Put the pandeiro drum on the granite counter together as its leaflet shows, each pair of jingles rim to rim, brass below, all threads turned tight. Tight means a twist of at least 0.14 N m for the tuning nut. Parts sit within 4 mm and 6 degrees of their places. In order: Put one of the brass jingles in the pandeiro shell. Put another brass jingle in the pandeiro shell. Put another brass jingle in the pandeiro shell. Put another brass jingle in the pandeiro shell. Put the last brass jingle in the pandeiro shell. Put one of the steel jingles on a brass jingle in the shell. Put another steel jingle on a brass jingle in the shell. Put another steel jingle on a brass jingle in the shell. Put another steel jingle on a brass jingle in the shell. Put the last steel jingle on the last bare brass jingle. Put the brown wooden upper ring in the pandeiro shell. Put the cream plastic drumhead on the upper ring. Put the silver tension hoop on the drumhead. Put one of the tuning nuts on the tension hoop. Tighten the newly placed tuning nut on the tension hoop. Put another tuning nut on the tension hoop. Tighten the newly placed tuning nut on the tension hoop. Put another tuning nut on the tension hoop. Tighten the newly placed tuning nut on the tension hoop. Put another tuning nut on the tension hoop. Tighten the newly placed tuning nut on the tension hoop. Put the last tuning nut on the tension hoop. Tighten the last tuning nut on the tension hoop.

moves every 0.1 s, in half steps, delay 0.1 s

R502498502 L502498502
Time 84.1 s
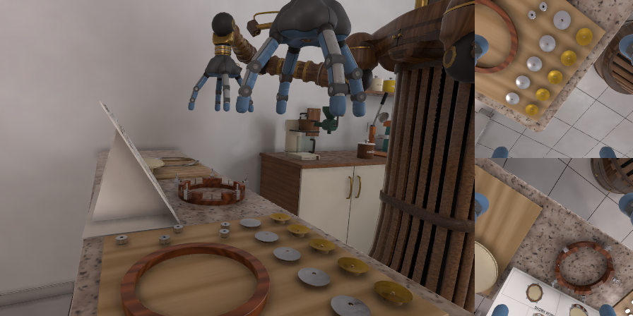C509 R484494512500600500521500402196t500390679i609500679m500609679r391500679e526438607 L528495377500600500479500598195t500610679i610500679m500390679r390500679e619438326

B503500505
B512501516
B523502530
B531503540
B534504545
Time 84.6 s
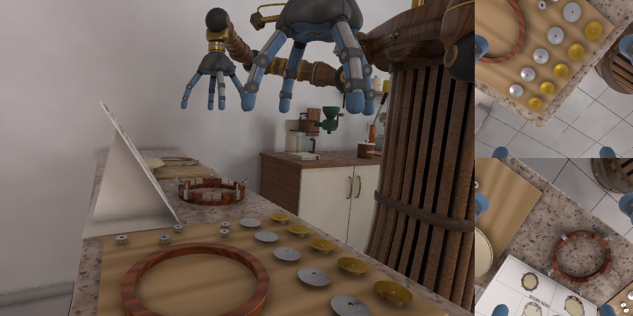C509 R477494500500600500527500404196t500390679i609500679m500609679r391500679e516438599 L530495368500600499473501596195t500610679i610500679m500390679r390500679e622438323

B533504544
B528503537
B518502525
B507501511
hold
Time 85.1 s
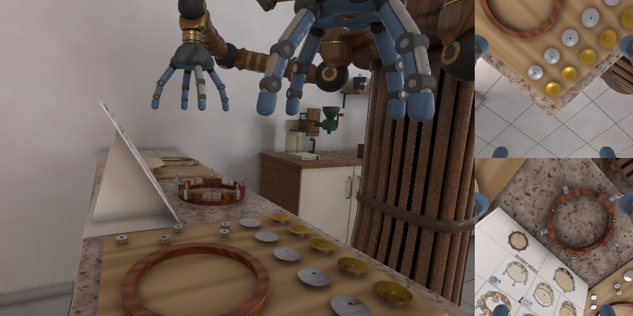C509 R464494470500600501540501408196t500390679i609500679m500609679r391500679e488438572 L534496346500600500460500592195t500610679i610500679m500390679r390500679e633438314

hold
R499502502
hold
hold
hold
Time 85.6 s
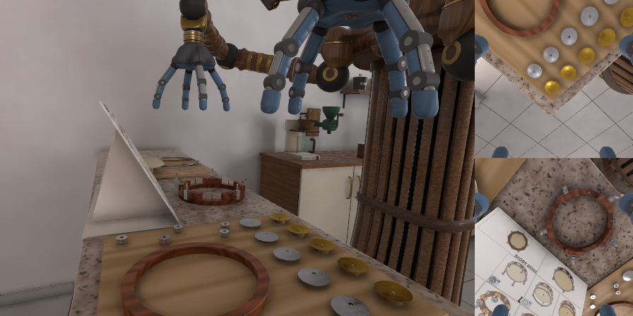C509 R465494471500600500540500408196t500390679i609500679m500609679r391500679e487438572 L534495347500600500460500592195t500610679i610500679m500390679r390500679e633438314

hold
hold
R496508518 L504504502t500494500i494500500m500506500r506500500
R489520536500502500500 L504510502t500489500i489500500m500511500r511500500
R481528553500512500500 L504514502500502500500t500489500i488500500m500512500r512500500
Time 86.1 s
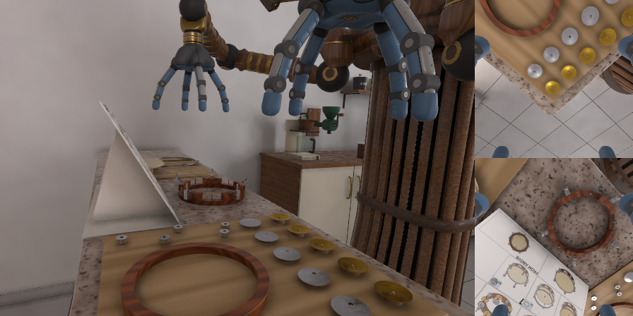C509 R464496473500600500539500408196t500390679i609500679m500609679r391500679e487439573 L535496347500600500460500592193t500606679i606500679m500394679r394500679e633438314

R478534567500522500500e517522551 L506518501500506500500t500491500i489500500m500511500r511500500
R474542580500526500500e523522558 L509522500500518500500t500494500i489500500m500511500r511500500
R473546588500528500500e528524562 L510524498500530500500t500495500i489500500m500511500r511500500
R472548590500530500500e529530563 L510526498500536500500t500495500i489500500m500511500r511500500
R469548591500530500500e531530559 L510528498500536500500t500493500i489500500m500511500r511500500
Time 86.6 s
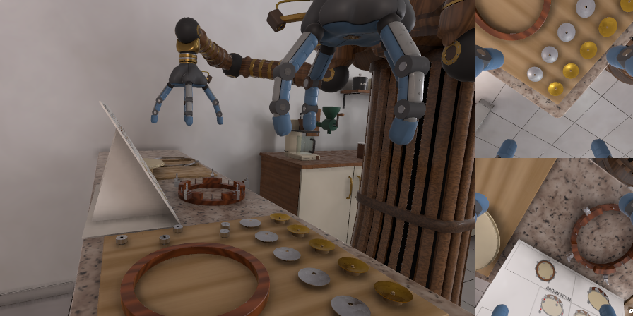C509 R457507493500600500518500402196t500390679i609500679m500609679r391500679e494445588 L536502346500600500477500597161t500593679i588500679m500412679r412500679e634443313

R467550590500530500500e533526556 L510528498500536500500t500492500i489500500m500511500r511500500
R468550589502530501500 L510526498499536502500t500491500i489500500m500511500r511500500
R464548587502528501500 L510526498499536502500t500491500i488500500m500511500r512500500
R455548583499528502500 L510528498500536500500t500491500i488500500m500512500r512500500
R440546572501530503500e511524516 L510526498500534500500t500491500i488500500m500512500r512500500e503516499
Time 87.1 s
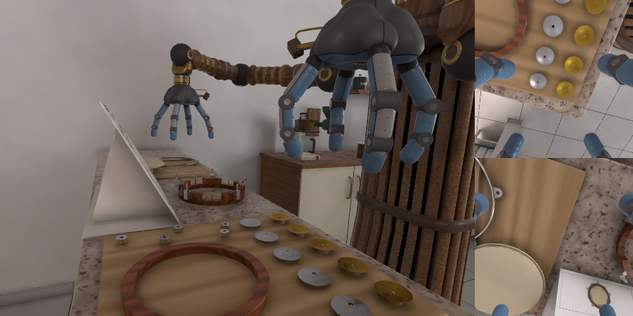C509 R446521518501600500489500401196t500390679i609500679m500609679r391500679e503453604 L538510345500600500513500599132t500580679i571500679m500428679r429500679e637450312

R429542558502530501500e497514497 L510526498500534500500t500491500i488500500m500512500r512500500
R413534534502530501500e474518469 L511526496500536500500t500491500i488500500m500512500r512500500
R403524508501530503500e458518447 L511528496500536500500t500489500i488500500m500512500r512500500
R401512483501528503500e449506428 L511528496500536500500t500488500i487500500m500513500r513500500
R404506469501528503500e443506414 L511530496500536500500t500488500i494500500m500506500r506500500
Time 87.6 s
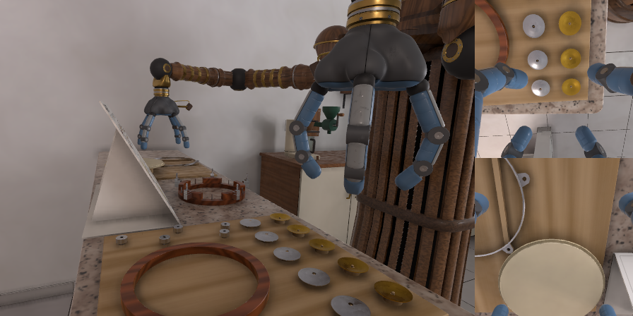C509 R423531528502600500461500408196t500390679i609500679m500609679r391500679e500459601 L541518344500600500546500589100t500565679i554500679m500446679r446500679e640455312

R416496463503530503500e452500416 L511524496500536500500t500487500i494500500m500506500r506500500
R432496466503530503500e459500423 L512524497500536500500t500487500
R450496474500524504500e468502438 L512526497500536500500t500497499i493500498m500507498r507500498
R467494481500518504500 L512526498499536502500t500491497i483500495m500517495r517500495
R484496491500512504500 L512526498499536502500t500498499i498500499m500502499r502500499
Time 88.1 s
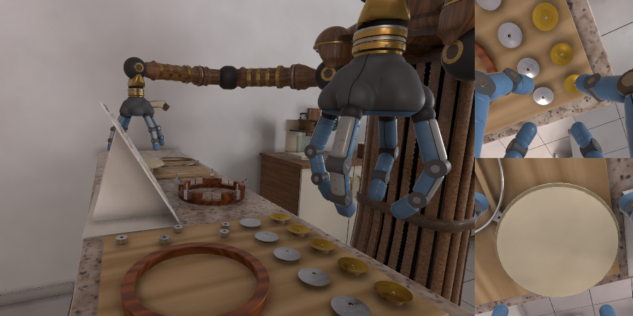C509 R403532521502600500438501421196t500390679i609500679m500609679r391500679e489460582 L543526343500600500574500567074t500550679i544500678m500456678r456500678e642461312

L512524497500536500500t500491498i494500498m500507498r506500498
R503498499 L512526497500534500500t500501502i509500503m500491503r491500503
L511526496500534500500m500493502
L512526497500536500500e506508501
L512524497500536500500
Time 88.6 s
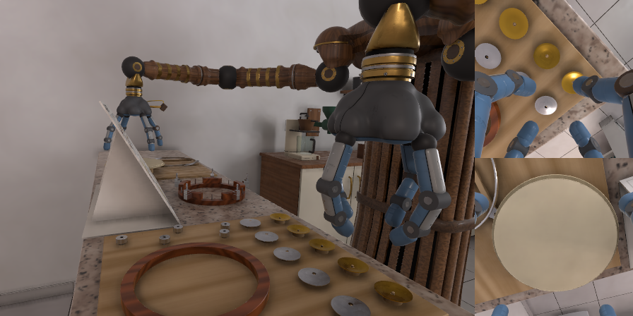C509 R402532520500600500436500424196t500390679i609500679m500609679r391500679e488460580 L546534342500600500593500537070t500546679i544500679m500456678r456500679e646466312

R502498501 L512524497500536500500
L515524496500536500500
L516524494499536502500
L516524494499536502500
L518522495500536500500e508502501
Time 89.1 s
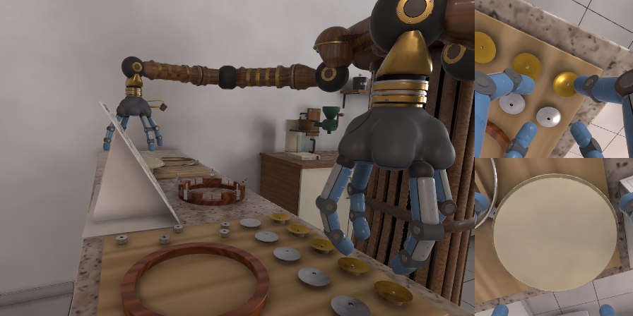C509 R401532520500600500436500423196t500390679i609500679m500609679r391500679e488460579 L549541340500600500600500502072t500546679i545500679m500454679r455500679e650469313

L518520493500536500500
L518516495498534499500
L515514496500534500500
L510510498500528500500
L507506499500518500500
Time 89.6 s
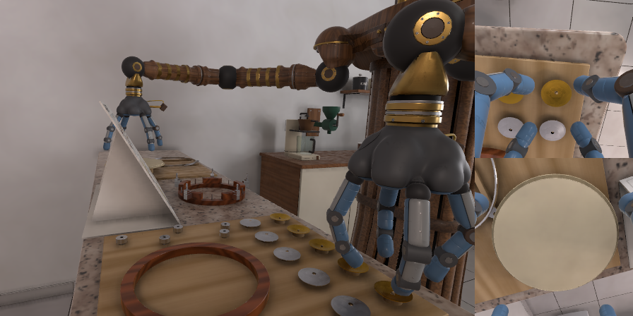C509 R402532520500600500436500424196t500390679i609500679m500609679r391500679e488460579 L553547338500600500595500468072t500546679i545500679m500454679r455500679e655470314

L504502500
hold
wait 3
R504496502 L504498502
hold
L504498502
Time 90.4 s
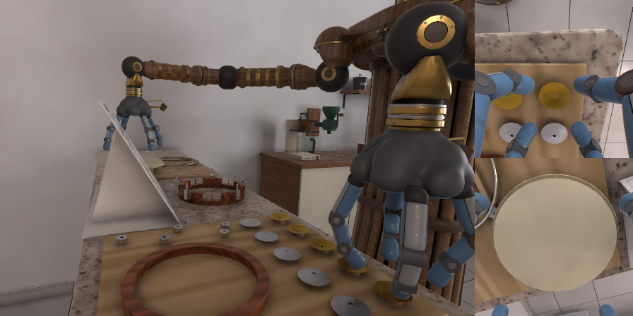C509 R402532520500600500436500423196t500390679i609500679m500609679r391500679e488460580 L554547338500600500593500463072t500546679i545500679m500454679r455500679e655471314

hold
L502498501
hold
L502504501t500494500i495500500m500505500r505500500
L502516501
L503524499t500494500i494500500r506500500
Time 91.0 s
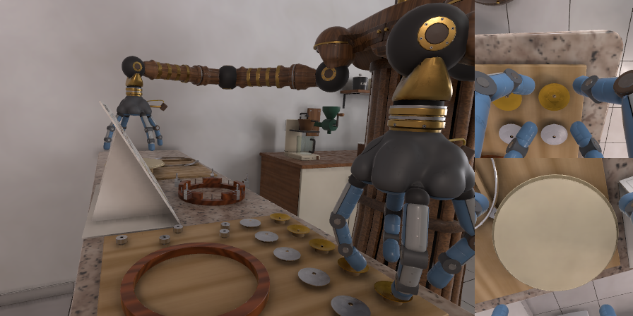C509 R402531520500600500436500424196t500390679i609500679m500609679r391500679e488460580 L554548338500600500593500463068t500543679i544500679m500456679r456500679e656471314

L503526499t500494500i494500500m500505500r506500500
L502524501t500494500i495500500m500505500r506500500e494508499
L502518501t500494500i494500500r506500500
L500510500t500494500i494500500m500505500r506500500
L502506501t500494500i494500500m500505500r506500500
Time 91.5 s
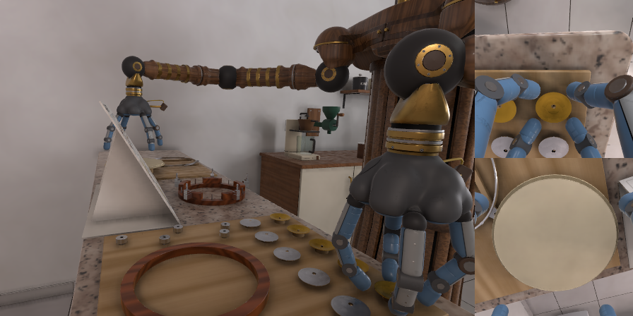C509 R402531520500600500436500424196t500390679i609500679m500609679r391500679e488460580 L554555338500600500593500463051t500534679i535500679m500463679r465500679e655474314

Lt500494500i494500500m500505500r506500500
Lt500494500i494500500m500505500r506500500
Lt500499499i497500499m500505500r501500499
Lt500497498i496500498m500502499r504500498
L501496503t500494497i492500496m500506497r509500496
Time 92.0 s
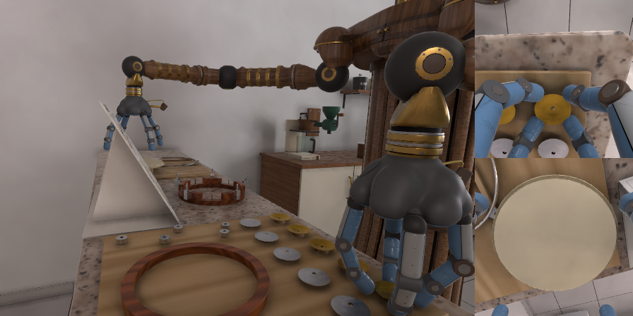C509 R402531520500600500436500423196t500390679i609500679m500609679r391500679e488460580 L554555338500600500593500463042t500529680i530500680m500468680r469500680e656475314

L502488501t500491496i488500495m500510495r513500495
L498474506t500490496i487500494m500512495r515500494
L491462516r514501494
L476458531
L459462550500502500500
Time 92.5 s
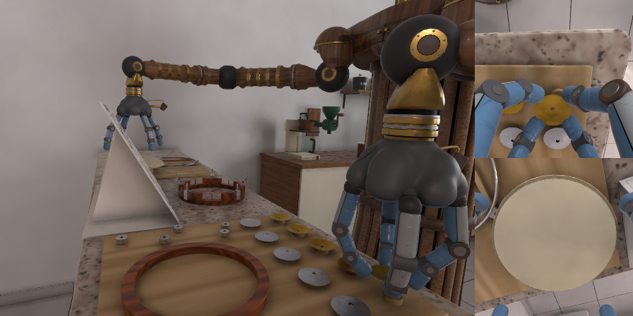C509 R402531520500600500436500424196t500390679i609500679m500609679r391500679e488460580 L553549340500600500593500464039t500527679i529500679m500468679r470499679e654472314

L446468564e421486492
L442470573e406486496
L439472576e400488500
L438478578
L438482578
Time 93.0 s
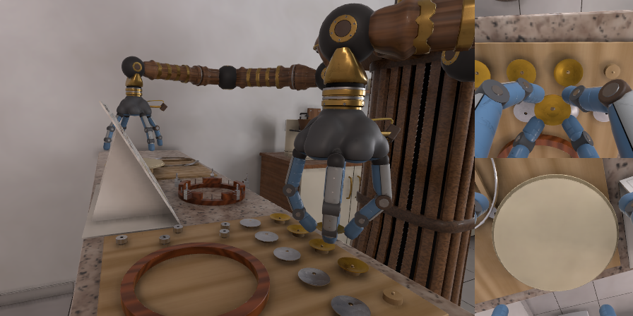C509 R402532520500600500436500424196t500390679i609500679m500609679r391500679e488460580 L536541359501600500593499463039t500527679i529500679m500468679r470499679e633468313

L435488579
L435494579e396504523
L438498578e398500528
L438498578e401502533
L438498578e403506538
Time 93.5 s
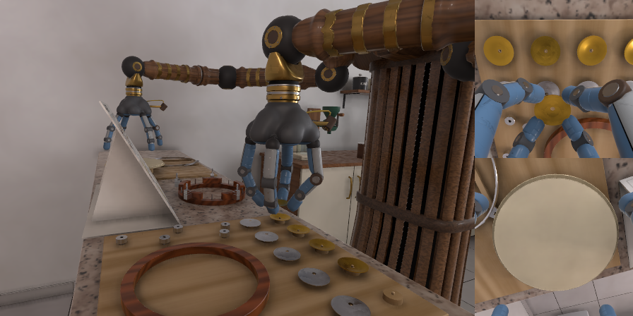C509 R402532520500600500436500424196t500390679i609500679m500609679r391500679e488460580 L518539381501600500593499463039t500527679i529500679m500468679r470499679e604468318

L438498578e405506544
L438500578m501512494r513503494e407506549
L436498577e410500552
L436498577
L438498578
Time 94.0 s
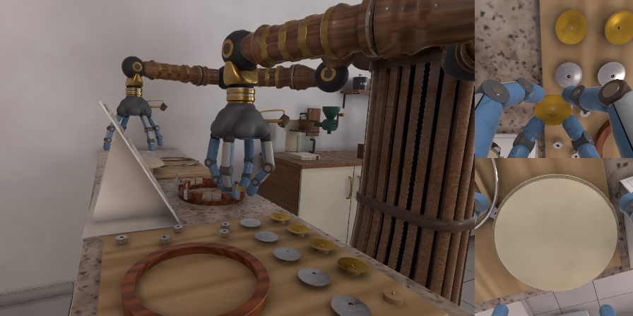C509 R402532520500600500436500424196t500390679i609500679m500609679r391500679e488460580 L499539403501600500593499463039t500528679i529500679m500469678r470500679e578468330

L439498576e422504564
L439500576e425500568
L439502576e427502573
L439502576e433502573
L437500575e435500579
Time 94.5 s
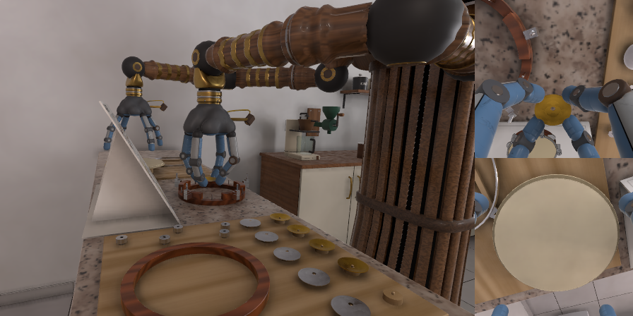C509 R402532520500600500436500424196t500390679i609500679m500609679r391500679e488460580 L481539425501600500593499463039t500528679i529500679m500469678r470500679e556468349

L437504575e441506581
L440504572e444504585
L448504565
L457502553
L468502538i488499495m501511496
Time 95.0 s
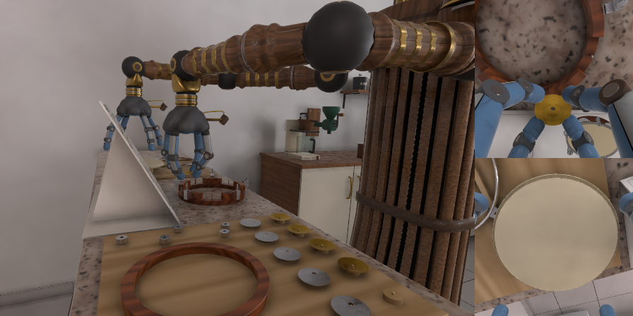C509 R401532520500600500436500424196t500390679i609500679m500609679r391500679e488459580 L464541445501600500593499463039t500528679i529500679m500469678r470500679e540468371

L478500525
L490500513
L498498504
hold
L503498499
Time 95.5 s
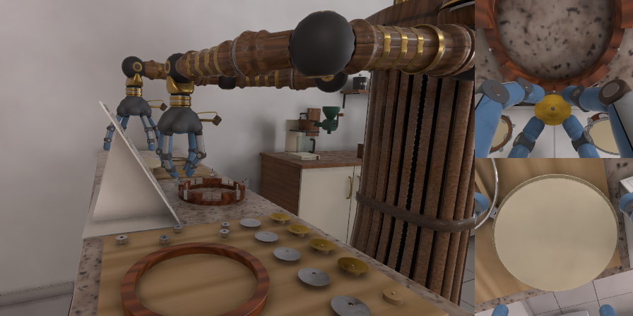C509 R402532520500600500436500423196t500390679i609500679m500609679r391500679e488459580 L459541450500600500593500463039t500528679i529500679m500469678r470500679e536469379

hold
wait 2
L503498497
hold
L503498497
hold
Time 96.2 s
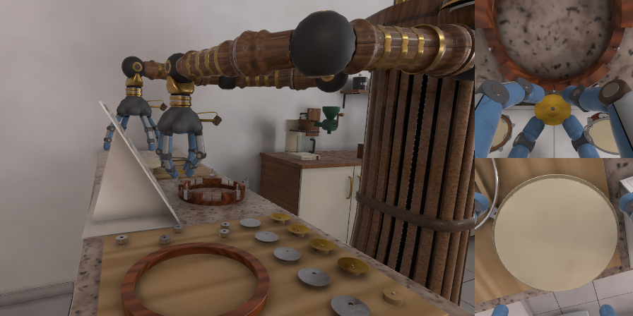C509 R402532520500600500436500424196t500390679i609500679m500609679r391500679e488459580 L459541450500600500593500463039t500528679i529500679m500469678r470500679e537469379

hold
L507512499
L511524500e498510506
L509532500
L505532498
L503530499
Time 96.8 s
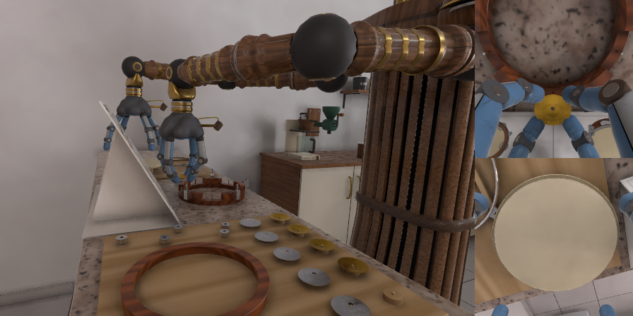C509 R402532520500600500436500424196t500390679i609500679m500609679r391500679e488459580 L460546450500600500593500463039t500528679i529500679m500469678r470500679e537471378

L503522499
L503516499
L503514499
L503512499
L503512499
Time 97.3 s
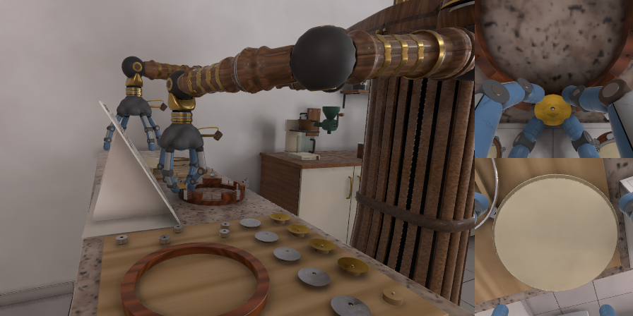C509 R402532520500600500436500424196t500390679i609500679m500609679r391500679e488459580 L460553450500600500593500463039t500528679i529500679m500469678r470500679e537475379

L503512499
L504510500i488501495r513501494
L504506500
hold
hold
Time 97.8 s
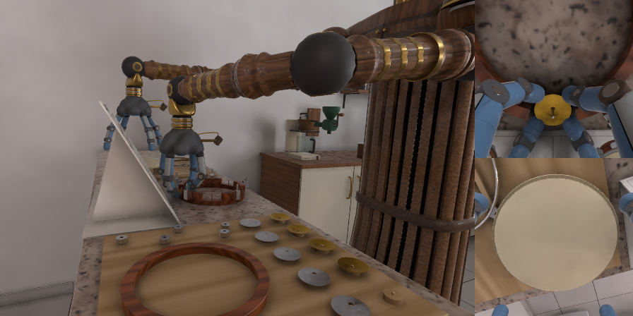C509 R402532520500600500436500424196t500390679i609500679m500609679r391500679e488459580 L461556450500600500593500463039t500528679i529500679m500469678r471500679e537477379

L503500499t500493497i491500496m501509496r510502496
Lt500498499i497500499m500503499r503501499
L503498499t500501500i501500500m500499500r499500500
L503492499t500501500i501500500m500499500r499500500
L503480499t500502500i502500500m500498500r498500500e496486505
L503468499t500502500i502500500m500498500r498500500
L504450495t500507500i505500500m500494500r494500500
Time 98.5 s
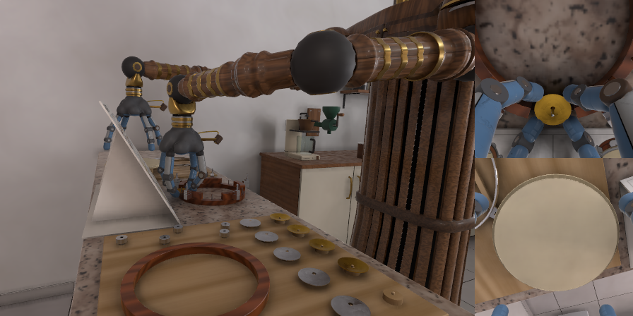C509 R401532520500600500436500424196t500390679i609500679m500609679r391500679e488459580 L461554450500600500593500463043t500530679i532500679m500467679r468500679e537476379

L514440489t500511499i510500499m500489500r490500499
L536448463t500514499i513500499m500486500r487500499e514476463
L558464438i510500500m500491500e534482432
L570480424m500496500e549496417
L574488419e552498420
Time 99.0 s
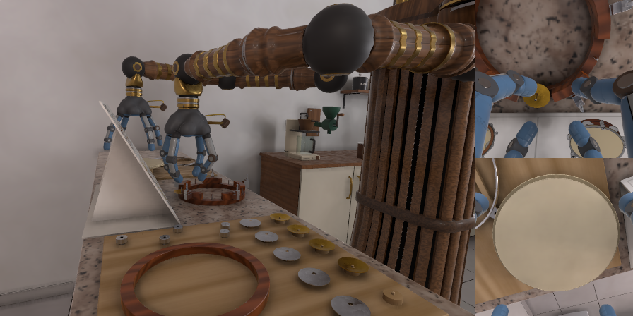C509 R402532520500600500436500423196t500390679i609500679m500609679r391500679e488459580 L467542442499600500593501463071t500544679i544500678m500454679r456500678e542469368

L574492419m500501500
L574494419
L574498419e566502428
L574498419
L574498419
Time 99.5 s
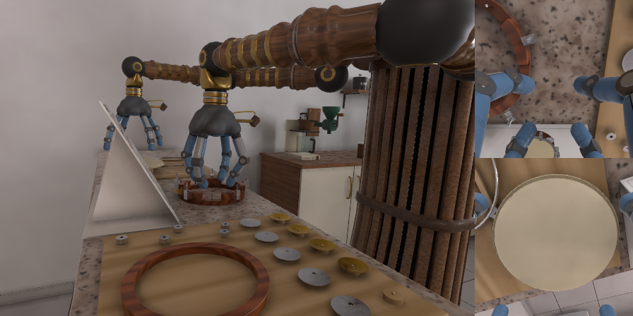C509 R402532520500600500436500424196t500390679i609500679m500609679r391500679e488460580 L487540420499600500593501463072t500546678i545500679m500454679r454500678e560469344

L574498419e576502441
L575500417e581500444
L575500417e587500446
L574500419e589500451
L574500419e591498457
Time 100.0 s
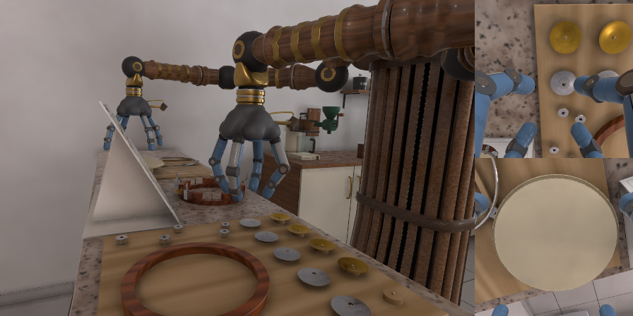C509 R402532520500600500436500423196t500390679i609500679m500609679r391500679e488460580 L508540398499600500593501463072t500546678i545500679m500454679r454500678e585469326

L574502419
L574506421
L574512421
L574516421e599500478
L570518424
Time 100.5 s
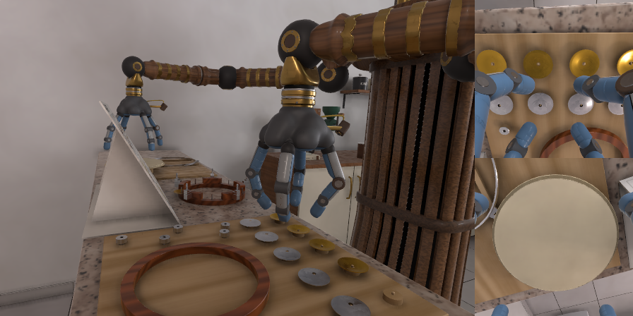C509 R402531520500600500436500423196t500390679i609500679m500609679r391500679e488460580 L528541375499600500593501462072t500546678i545500679m500454679r454500678e614470315

L566520428
L557520440
L545516452
L531510468e538498499
L522506479
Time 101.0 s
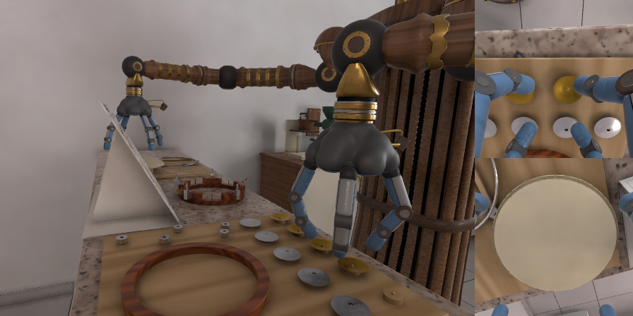C509 R402531520500600500436500424196t500390679i609500679m500609679r391500679e488460580 L544546357500600500593500462072t500546678i545500679m500454679r454500678e639472313

hold
hold
L502498501
hold
L502500501t500498500i497500500m500502500r502500500
